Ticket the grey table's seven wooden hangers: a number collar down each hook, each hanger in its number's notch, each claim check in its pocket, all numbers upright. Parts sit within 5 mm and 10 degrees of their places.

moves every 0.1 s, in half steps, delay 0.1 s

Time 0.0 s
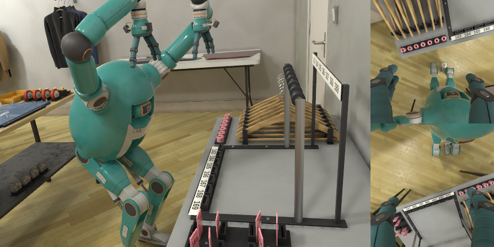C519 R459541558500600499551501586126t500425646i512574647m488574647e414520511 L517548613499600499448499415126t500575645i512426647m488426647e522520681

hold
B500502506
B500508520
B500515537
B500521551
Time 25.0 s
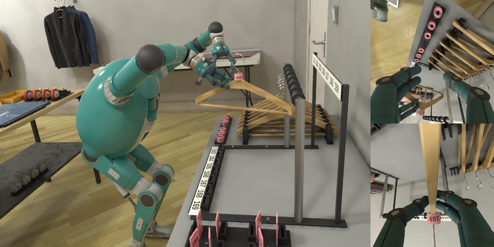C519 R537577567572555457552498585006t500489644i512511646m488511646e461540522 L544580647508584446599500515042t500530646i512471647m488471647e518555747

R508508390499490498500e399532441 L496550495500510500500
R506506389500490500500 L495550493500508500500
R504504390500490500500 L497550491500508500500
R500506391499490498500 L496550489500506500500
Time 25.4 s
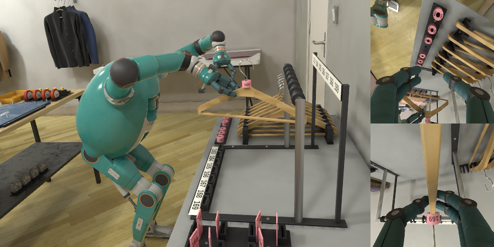C519 R539579543575555463546497589006t500489644i512511645m488511646e439547511 L543591646504584446600500508042t500530646i512471647m488471647e519559747

R500506389499490498500 L495548487500504500500
R498504390500490500500 L495548487e505508496
R496502391500490500500 L494548485e507512495
R496502391498490501500 L493546486e508516493
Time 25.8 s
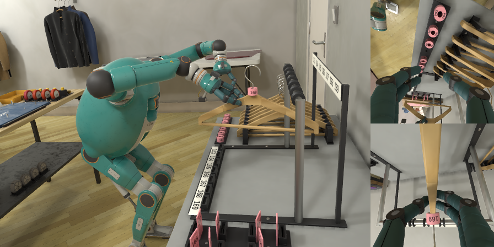C519 R540580519578554469539497592006t500489644i512511645m488511646e423551508 L542602643503584446600500505042t500530646i512471647m488471647e520562746

R496504391498488501500 L493548486
R496504391499488498500 L494548485
R495502389499490498500 L494544485
R496504391498490501500 L494542485
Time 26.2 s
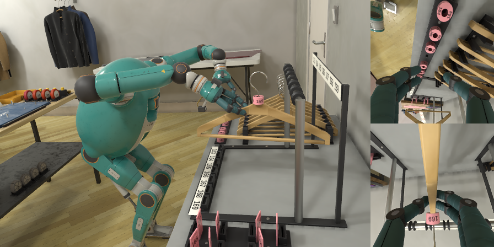C519 R539581495581554476531497595006t500489644i512511646m488511646e417553508 L540613639503584446600500505042t500530646i512471647m488471647e523566744

R496504391498490501500 L495538487
R494504391500490500500 L496532489
R494502398500490500500 L495528491
R496500410497490499500 L495524493
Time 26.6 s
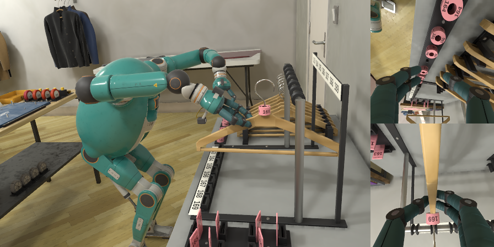C519 R538582468582555483523496597006t500489644i512511645m488511646e421554508 L539622636503584446600500505042t500530646i512471647m488471647e524570742

R498500432497492499500 L498518494
R498500454 L499512496
R497498475 L499506498
R499498492
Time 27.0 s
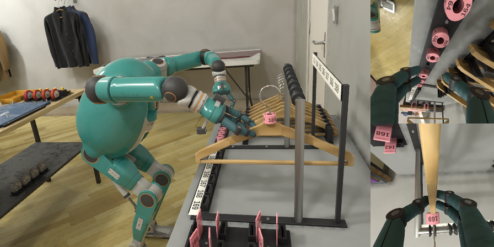C519 R538582457583554486519497598006t500488644i512511645m488511646e427554507 L539625635503584446600500505042t500530646i512471647m488471647e525571741

hold
hold
R517484500 L500506500
R535472498 L501514502
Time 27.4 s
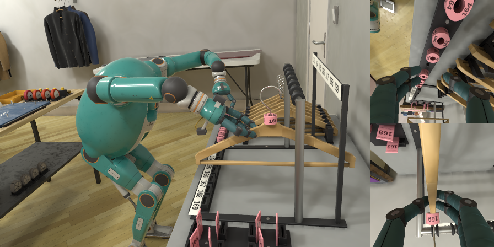C519 R539580457583554485519497598006t500488644i512511645m488511646e429554508 L539625635503584446600500505042t500530646i512471647m488471647e525572741

R544474499 L501520502
R543484495 L501522502
R540494492 L500524500
R535504491 L500524500500502500500
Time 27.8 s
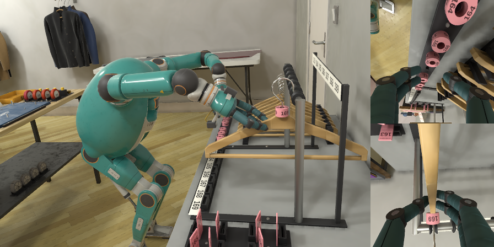C519 R549577456583554486519497598006t500488644i512511645m488511646e441555509 L539630636503584446600500505042t500530646i512471647m488471647e525574741

R529516491 L500524500
R523526494 L500522500
R516532496 L500520500
R510532498 L501516502
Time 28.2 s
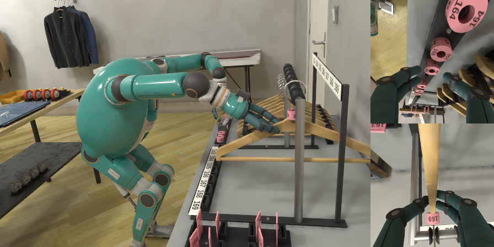C519 R554581455583554486519497598006t500488644i512511645m488511646e448558510 L539634636502584446600500504042t500530646i512471647m488471647e525576740

R506530498 L501514502
R502526499 L501512502
R500516500
hold
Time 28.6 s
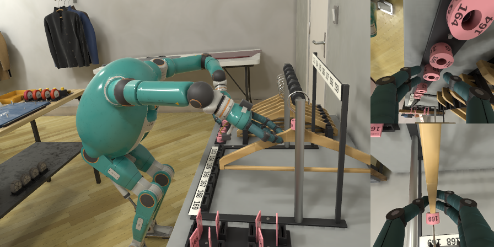C519 R555588454583554486519497598006t500488644i512511645m488511646e448560510 L539637636502584446600500504042t500530646i512471647m488471647e525578741

hold
hold
Rt500517492i500485494m500482491 Lt500495500i500504500m500505500
Rt500506497i500495498m500494497 Li500505500
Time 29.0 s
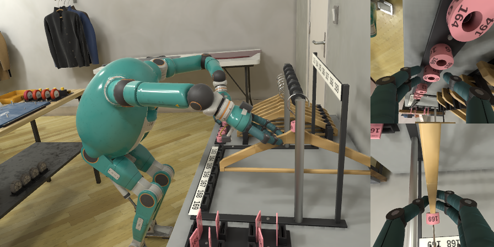C519 R555588454583554486519497598006t500488644i512511646m488511646e448560510 L539637636502584446600500504040t500529646i512472647m488471647e525578741

Rt500499500i500501500m500501500 Lt500494500i500505500m500505500
Rt500498500i500502500m500502500 Lt500495500i500505500m500505500
Rt500497500i500503500m500503500 Lt500495500i500505500m500505500
Rt500497500i500503500m500503500 Lt500497499i500502499m500502499
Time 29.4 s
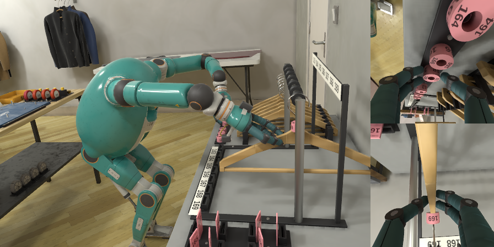C519 R555588454583554486519497598011t500485645i512514646m488514646e448560510 L539637636502584446600500504028t500523646i512478647m488477647e525578741

Ri500503500 Lt500489496i500508497m500508497
Rt500498500m500503500 Lt500481492i500514495m500514495
Rt500498500i500502500 Lt500481492i500514495m500515495
Rt500498500m500502500 Lt500481492i500515495m500515495
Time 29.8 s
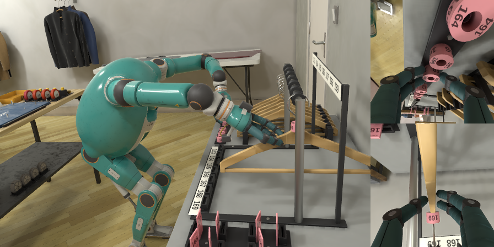C519 R555588454583554486519497598016t500483645i512516646m488516646e448560510 L539637636502584446600500504024t500520645i512479646m488479646e525578741

Ri500502501
Rt500499501
R498496501
R486480503
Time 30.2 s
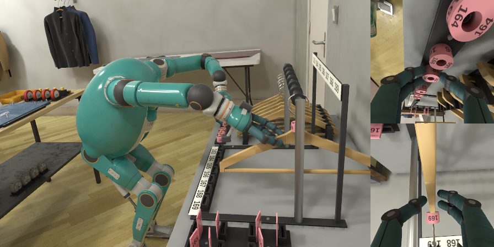C519 R555588454583554486519497598020t500481645i512518647m488518646e447560510 L539637636502584446600500504024t500520645i512479646m488479646e525578741

R474464510 L500496500
R472462534 L498476501
R482470562e438468495 L498454501
R500490585 L501434502500496506500
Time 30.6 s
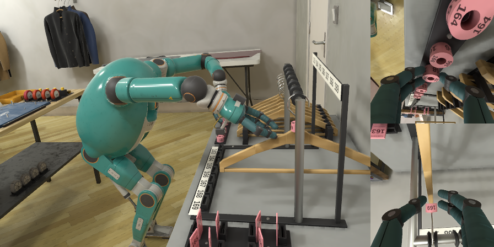C519 R550580462583554485519497598020t500481646i512519647m488518646e436554508 L539632636502584446600500504024t500520645i512479646m488479646e525575741

R516512601503498501500 L501426504500494513500
R524522606 L503440508499490522500
R527522607503498501500 L504460511500488530500e497480503
R525522608 L505466513502486533500
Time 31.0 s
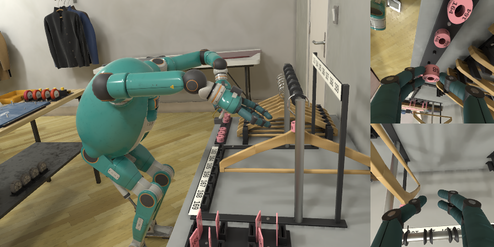C519 R554584484583555486518497598020t500481646i512519647m488518646e432553508 L539619638493584445598516512024t500520645i512479646m488479646e524570742

R524522606503498501500 L505468513502484533500
R524520606 L504468511502484533500
R524520606501498502500e528490507 L504468511502486533500
R524520606 L502466512500486534500
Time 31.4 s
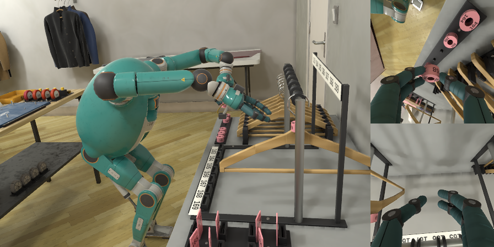C519 R558588505582555488517496598020t500481646i512519647m488518646e435552509 L540613640480581445590537522024t500520645i512479646m488479646e524568742

R524520606503498501500 L503466514500486534500
R524522604 L505464513502486533500
R525522604 L505462513502484533500
R524522606e561492520 L503458514501484532500
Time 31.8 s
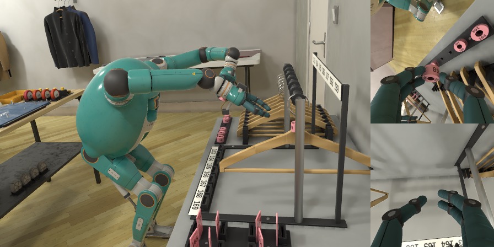C519 R563592528582556489516496599020t500481646i512519647m488518646e446551511 L540605643466574442575558531024t500520645i512479646m488479646e524568742

R524520606503498501500e564496523 L503456514501486532500
R524518606e568498528 L503456514502486533500
R524524604 L502456512500486534500
R524520606501498502500 L503456514500484534500
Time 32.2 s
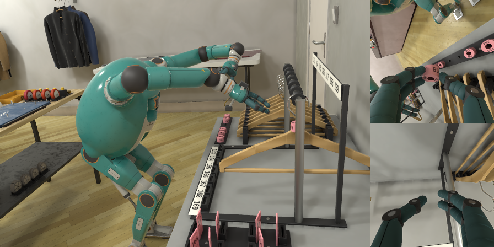C519 R569598555582557490516495599020t500481646i512519647m488518646e461551517 L540593646454563437551576540024t500520645i512479646m488479646e523566742

R524520606 L501454515502484533500
R524520606 L501452515502486533500
R524522604503500501500e572506557 L501452515502486533500
R527532590503498501500e566508559 L501454515501486532500
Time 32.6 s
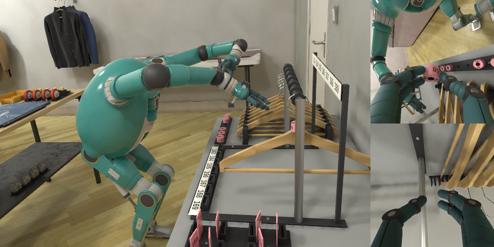C519 R574602578581558491515494599020t500481646i512519647m488518646e477552528 L541583649447551432525586545024t500520645i512479646m488479646e522565744

R533538571 L501454515499486532500
R535548536 L502458510500486530500
R536554506 L501466508501490525500
R530548493 L500480504501494515500
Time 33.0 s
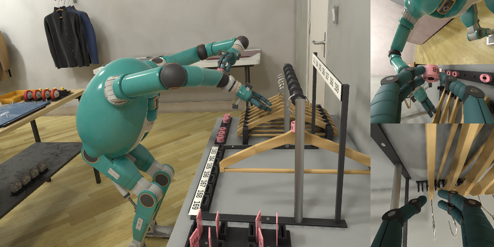C519 R580611588581559492515494599020t500481646i512519647m488518646e487558537 L541574652445540427503588547024t500520645i512479646m488479646e521564746

R523536494
R512518498
R504506499 L500500500
hold
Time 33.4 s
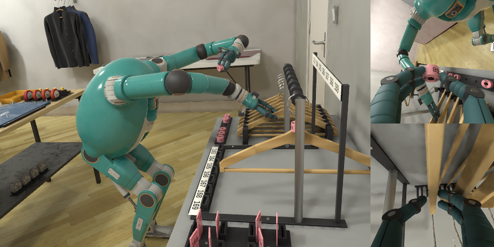C519 R584617587581558492515493599020t500481646i512519647m488518646e488562538 L541573652444538426499588547024t500520645i512479646m488479646e521564746

hold
R500500500496504501500t500505500i500495500m500497501 L500494500498500507500
R503498501492510503500t500506500m500496501 L502488499497498514500
R503498503494510502500t500506500i500494500 L503486501496498518500
R501498502494508500500t500506500i500494500m500494500 L503484501496498523500
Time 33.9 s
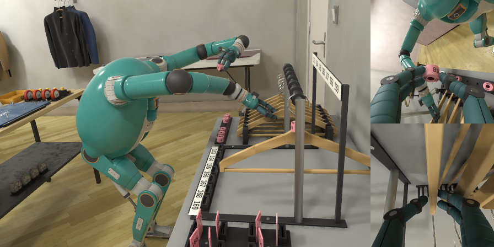C519 R585617587579559486520497598011t500486646i512514647m488515647e490561541 L541570652442532425491589545024t500520645i512479646m488479646e521564745

R500500500t500506500i500494500m500494500 L502482499494498525500
Rt500501499i500500499m500494499 L502480499494498525500
Rt500512494i500491496m500492496 L502480499494498525500
R500498500t500522488i500483492m500484492 L502480499494498525500
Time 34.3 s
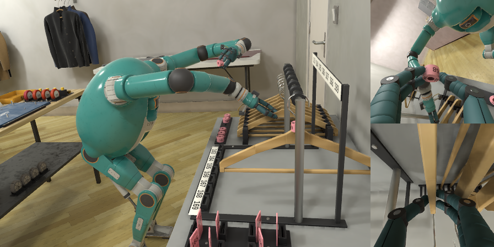C519 R585617587579559483521499598009t500486647i512513647m488512648e491561542 L541566652438519424475587542024t500520645i512479646m488479646e522566745

R498488501t500530482i500477489m500479489 L502482499494498525500
R494472500t500528483 L502480499494496524500
R490452502501500497500e486468490 L502480499496496525500
R485432501500498496500t500527484e484460491 L502482499496498525500
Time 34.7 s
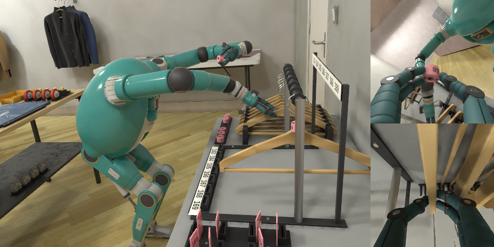C519 R584612587580558484521499598006t500489645i512512646m488512647e490558541 L542561652438502421456582537024t500520645i512479646m488479646e521568746

R480414503500498496500e475454484 L502484499494498525500
R475402503502498495500e470448483 L504482499494498525500
R460406508500498496500 L506482498494498525500
R445412514500500494500 L506484498494498525500
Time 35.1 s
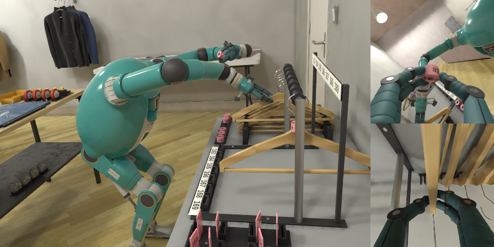C519 R579594588582556486519497598006t500489645i512512646m488512647e484547537 L543557652440489421442574534024t500520645i512479646m488479646e521570746

R435418515500500494500 L506486498496498525500t500482493m500516495
R432422517498500494500 L508484497496498525500
R429424520497500492500e466454494 L509484495496498525500
R427426523499498492500 L509488495496498525500
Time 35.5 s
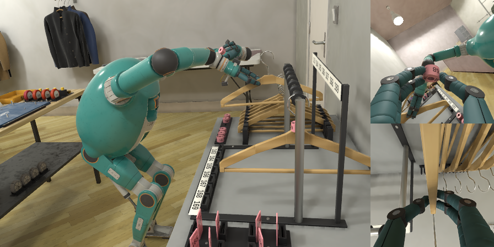C519 R562574592585551485519497598006t500489645i512512646m488512647e476538535 L545553651445474420427561530024t500520645i512479646m488479646e521572747

R427428527498494494500 L509488497496498525500e499502503
R430432535499490496500 L513488495496496525500e499502503
R434444548499480498500e479480495 L513488495496498525500e500504504
R443458559499472503500e489494493 L515488494495498527500
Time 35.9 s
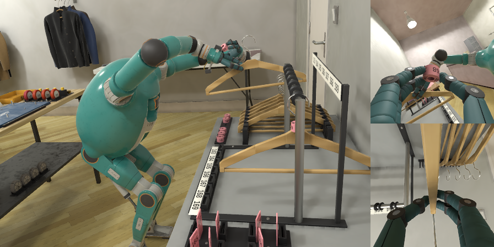C519 R548561598587548490512498599006t500489645i512512646m488512647e469531533 L547551650452463420417549527024t500520645i512479646m488479646e521573747

R461480561500468504500 L515490494495498527500t500483494i500514496m500515495
R475494560500464504500 L515492494496498525500
R484502559500464506500 L515488494496498525500
R487508558500464506500 L514490493496498525500
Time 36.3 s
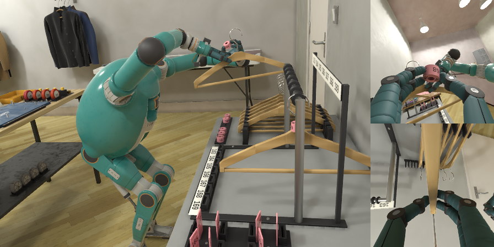C519 R540557613584552515484498599006t500489645i512512646m488512647e469532532 L551547648463451421408530525024t500520645i512480646m488479646e520574748

R490510555500466506500 L514494486496496523500t500484494i500512496m500513496
R492508548500470506500 L513496478497496520500
R494506536500478504500 L513496472496496518500t500485494i500511496m500512496
R496504525499484503500t500526485m500478489 L512498468495496517500
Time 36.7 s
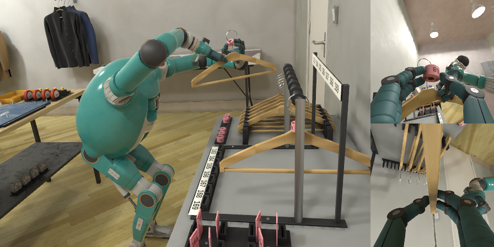C519 R537559624577555532463498593006t500489645i512512646m488512647e471534533 L554546644474443422404516521024t500521645i512480646m488479646e521577746

R499502513 L511500466495498515500
R499500503502498499500 L512500468494498513500
L509500473495496510500
L506500481499496509500
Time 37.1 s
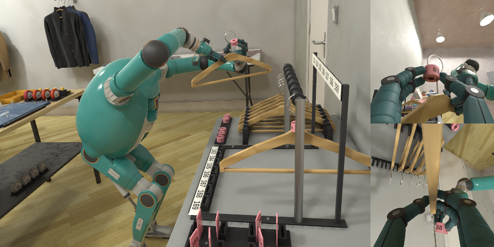C519 R537560626575556535459497591006t500489645i512512646m488512647e472534533 L557546637481438424402507519024t500521645i512480646m488479646e524581742

L503500490500498504500
hold
hold
hold
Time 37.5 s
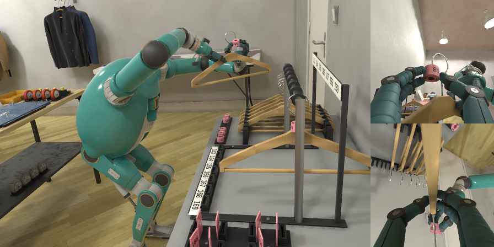C519 R537560626575556535459497591006t500489645i512512646m488512647e472534533 L557546636483437424402505518024t500521645i512480646m488479646e524581741

R500500500 L499494496501500497500
L497488492500500496500
L497486492
L499484496494498500500
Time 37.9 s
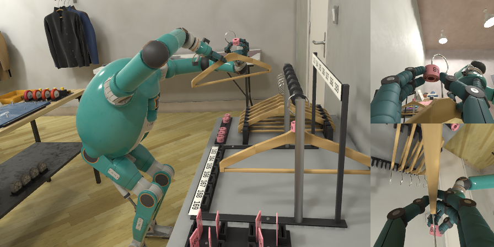C519 R537560626575556535459497591006t500489645i512512646m488512647e472534533 L557544635482438424402507518024t500521645i512480646m488479646e525581740

L496476495482498504500
L495474491475498503500e512524474
L499474492483498483500e517504466
L503472497493500458500e520478463
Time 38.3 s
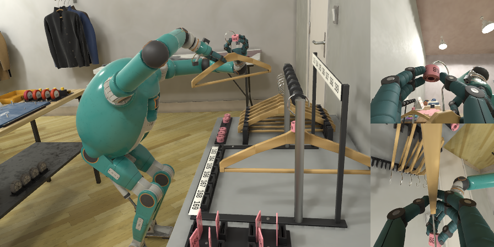C519 R537560626575556535459497591006t500489645i512512646m488512647e472534533 L556539634482429432402509516024t500521645i512480646m488479646e527583735

L502476499505502445500
L501482497513504442500
L500482500516504441500
L497482499519504442500
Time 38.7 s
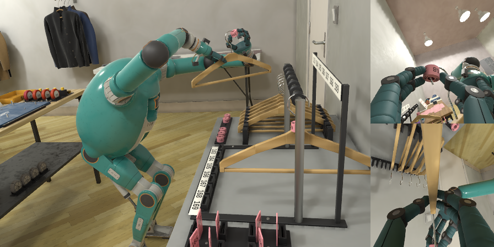C519 R537560626575556535459497591006t500489645i512512646m488512647e472534533 L556534633451449429417552521024t500521645i512480646m488479646e532573726

L497482499520502444500
L495482498522500443500
L492482496522498443500
L490484495522500443500
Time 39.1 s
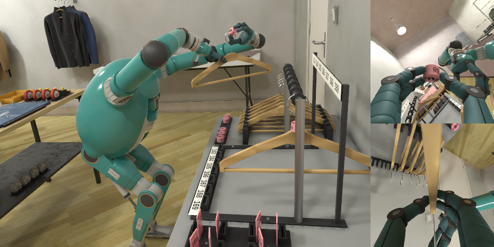C519 R537560626575556535459497591006t500489645i512512646m488512647e472534533 L555532633437481425441575530024t500521645i512480646m488479646e533559718

L490486495522500443500
L488486496522498443500
L486488497522498443500
L485490495522500443500
